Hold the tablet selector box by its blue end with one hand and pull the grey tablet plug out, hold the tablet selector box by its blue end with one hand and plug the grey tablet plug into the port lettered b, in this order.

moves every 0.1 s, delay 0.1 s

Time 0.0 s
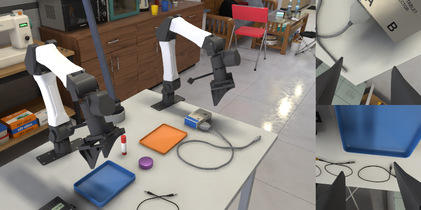C528 R457652441534589469537518591075 L568653544524592469521527594075

hold
R504500504500498500500 L499500499501501500500
R510500511501495500500 L498501498502503501497
R519501522503489500500 L497502496504506502500
R529502533504482500500 L495503493507509503496
R539503545506477500500 L493504490509513505500
R547502554507473501500 L491505489511516506497
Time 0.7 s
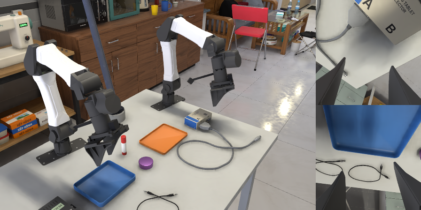C528 R462652447537589475527516595075 L566653543520594471525524594068

R551503559507471501500 L490508488514519507500
R553503562506471500500 L488511487515521508497
R552505564506472499500 L488514487516521509500
R553505565506473498500 L489516489516519509497
R553506564506475496500 L490516490514517508500
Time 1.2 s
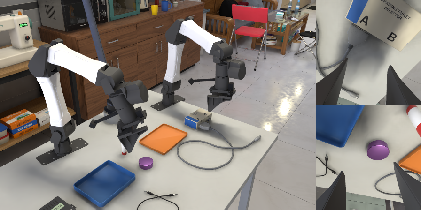C528 R483654471542591499488507599075 L562657538504599486547511588062

R553507563505477494500 L491515491513515507496
R554509563505478491500 L492513492511513506500
R555510564506480489500 L494511493509511505497
R555511565506481488500 L496509494507509504500
R555510564507482487500 L498507495505507503500
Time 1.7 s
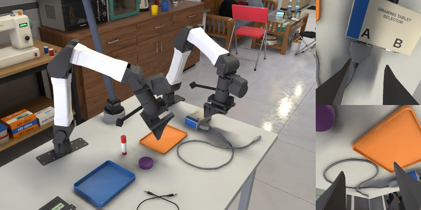C528 R505658497547586520457503590075 L558663535493600504563502577052

R553509561507483486500 L499505497504505502500
R551508558507485485500 L500503498
R545507552506487486500
R539507546506489488500
R530505537505492491500
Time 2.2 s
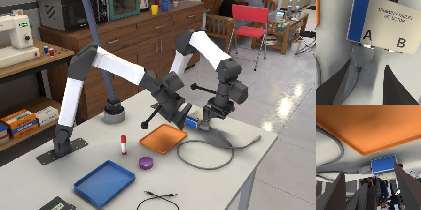C528 R526662521557573538440506579075 L557665534490599509568500574052

R523504528504494493500
R515502519
R509501512
R505500508501498499500
hold
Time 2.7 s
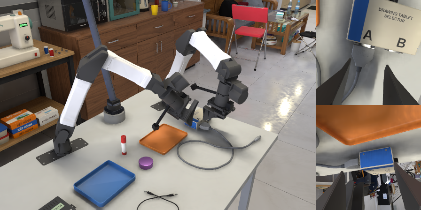C528 R534663530560566545435508575075 L557665534490599509568500574052

hold
R504504507501499498500 L499502499501501501500
R505511512502500495500 L497504499501502503500
R507515517503501492500 L495508499502503505500
R507517521504502491500 L494512499503503506500
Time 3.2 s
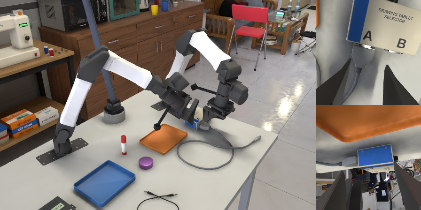C528 R536664532563563546435510575075 L557666534489599509568501573052

R509514521503502492500 L495515498503503507500
R511509518502501494500 L496517496503503506500
R512509511501500497500 L496518497502503506500
R510512504500499501500 L496518501502502505500
R510512503501497503500 L496517502502502503500
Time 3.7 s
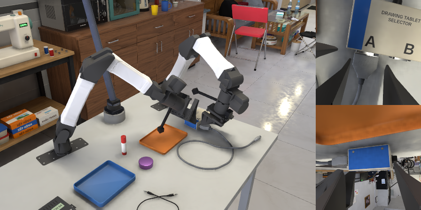C528 R540667538569554547437514577075 L555672533481597514570504571052

R509507505502494503500 L495516503
R507504505504491504500 L495516503
R506504504505488506500 L495516502501500502500
R503506503505489506500 L496515501
R502506502503492505500 L496514501
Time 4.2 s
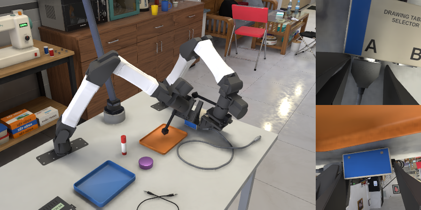C528 R543669541561555557429507570075 L555677534480597515570504571052

L497511501501500501500
hold
R502503499501499501500
hold
R502502499501499501460 L497505501501500501460
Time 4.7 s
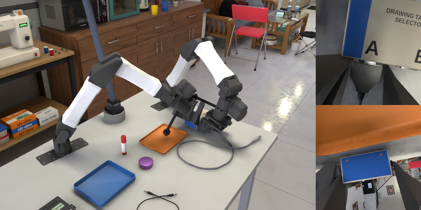C528 R543670541556556561425503566075 L555679534480597515570504571052

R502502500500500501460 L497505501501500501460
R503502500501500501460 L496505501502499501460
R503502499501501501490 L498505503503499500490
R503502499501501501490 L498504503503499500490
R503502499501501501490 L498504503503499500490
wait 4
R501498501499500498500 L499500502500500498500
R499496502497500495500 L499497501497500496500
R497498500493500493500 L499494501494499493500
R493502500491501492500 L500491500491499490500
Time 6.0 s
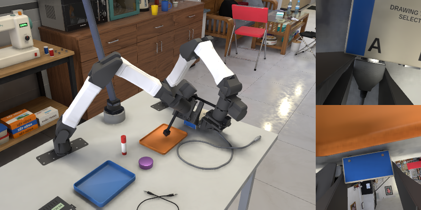C528 R542669542556556561424505565070 L554679533480597512571506570039

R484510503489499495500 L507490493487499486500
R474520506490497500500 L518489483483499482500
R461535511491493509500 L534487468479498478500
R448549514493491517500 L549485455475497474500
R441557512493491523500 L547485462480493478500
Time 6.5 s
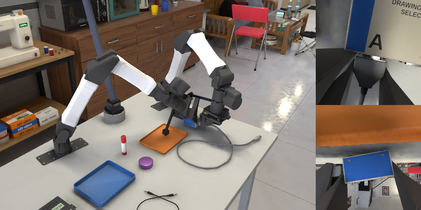C528 R541668543562555556425520563070 L557675531497600496571505570041

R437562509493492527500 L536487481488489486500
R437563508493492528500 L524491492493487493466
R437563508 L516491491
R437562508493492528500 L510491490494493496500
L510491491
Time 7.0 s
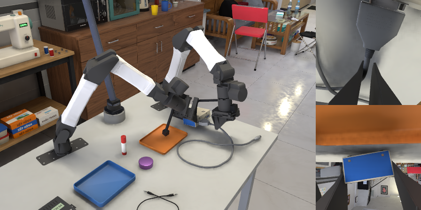C528 R540669544562554557425522562070 L569673524514597483565504575006

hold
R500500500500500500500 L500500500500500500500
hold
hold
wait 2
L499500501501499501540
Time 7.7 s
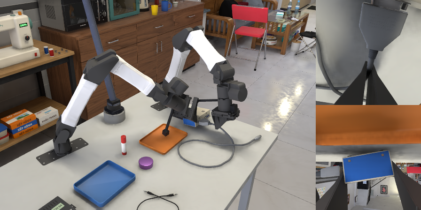C528 R541668543563553556426523563070 L568673523513598482566504575006

L495501502503500503540
L489502508507501507535
L482504515512502511500
L473506523515503514500
L467507527515503515500
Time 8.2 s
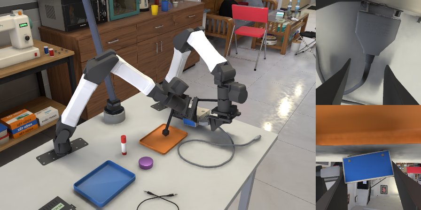C528 R541668543563553556426523563070 L566674526508599488567503574052

L469503523511502511500
L475500518
L479501514503500503500
L484500510500500501500
L489499506
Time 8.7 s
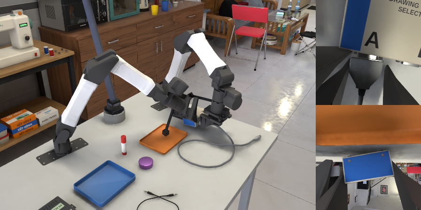C528 R541668543564553556426523563070 L555676535495600503568501573052

L492498503
hold
hold
L497499500
hold
L498499499
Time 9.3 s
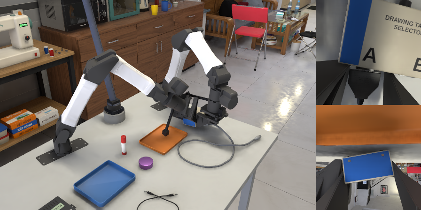C528 R541668543563553556426523563070 L553676537495600503569502573052

L501498496500501500500
L504498493501502499460
L505498493501502499460
L506499495502501499460
L506499495501499498490
L505499495500499497490
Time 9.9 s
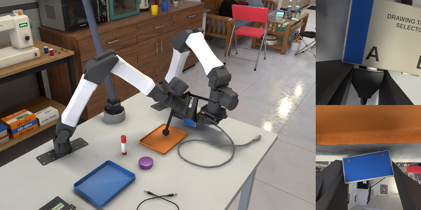C528 R541668543564553556426523563070 L552676536493600505571502571040

L506499496499499497490
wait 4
R464533510499493517500 L538492472487494481500
R436558516499489530500 L566485452477489468500
R430563517498488533500 L570484448475488466500
R429562519499489534500 L568484448475490467500
R427561525501487534500 L570481440474503464500
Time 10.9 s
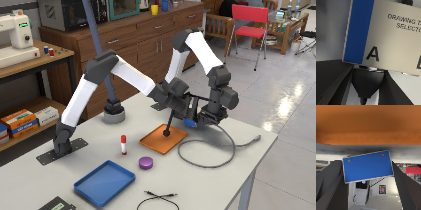C528 R541669543562554557424523561070 L554675535496600501569501573040

R424560531502486535500 L573478431473516461500
R424560532502485535500 L574477430473520460500
R425559531502485534500 L572478435474512464500
R432558522500488532500 L563484451477492471500
R439557514498491530500 L551491468482475479500
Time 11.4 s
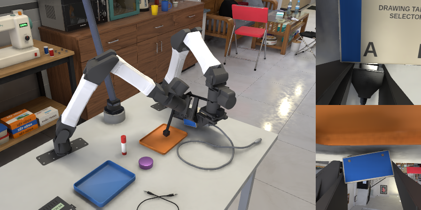C528 R541669543562554557425522562070 L558675531505600496581498559040

R441557513498492529500 L527492488490473491500
R440557514 L514493493494484495500
R438556520499489529500 L514491485495506491500
R436555525501488530500 L515489478495523488500
R436555526501487529500 L513488480497525488500
